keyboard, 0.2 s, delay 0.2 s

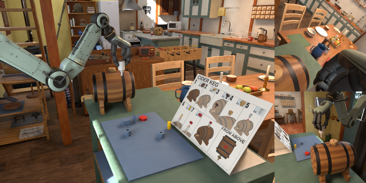R -92 262 1132, 1 100 1, 78 -1 62, 27, tips 19 32 148, 31 78 150, 8 79 150, -14 51 68. Camera 569, 0 36 93, 100 1 0

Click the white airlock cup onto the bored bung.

> a24 r15 w34 q3 x15
